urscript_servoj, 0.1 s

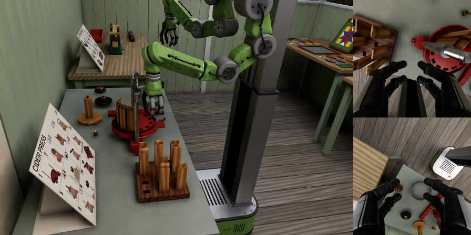R joints 62 -27 91 54 107 163 -77, 258 -531 332, 0 0 -100, -53 85 0, 50, tips 18 -33 147, 18 33 147, -18 33 146, -18 -32 146. L joints 1 -22 62 70 128 140 -127, 455 193 220, 1 -3 -100, 30 -95 3, 22, tips 18 19 147, 18 -19 147, -18 -19 147, -18 19 146. Torso joints 819. Base. Camera 591 1223 765, -20 -85 -48, -98 20 6
servoj([1.0811, -0.4717, 1.5888, 0.9358, 1.8646, 2.8393, -1.3460]) # right
rq_move(154) # right
set_thumb([0.018, -0.033, 0.147]) # right
set_index([0.018, 0.033, 0.147]) # right
set_middle([-0.018, 0.033, 0.146]) # right
set_ring([-0.018, -0.032, 0.146]) # right
servoj([0.0124, -0.3826, 1.0748, 1.2185, 2.2363, 2.4405, -2.2101]) # left
rq_move(211) # left
set_thumb([0.018, 0.019, 0.147]) # left
set_index([0.018, -0.019, 0.147]) # left
set_middle([-0.018, -0.019, 0.147]) # left
set_ring([-0.018, 0.019, 0.146]) # left
set_torso([0.819])
set_base([0.000, 0.000, 0.0000])

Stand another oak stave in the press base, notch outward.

servoj([1.0798, -0.4718, 1.5878, 0.9375, 1.8642, 2.8387, -1.3447]) # right
servoj([0.1718, -0.3404, 1.0661, 1.1207, 2.2859, 2.3428, -2.5079]) # left
set_ring([-0.018, 0.018, 0.146]) # left
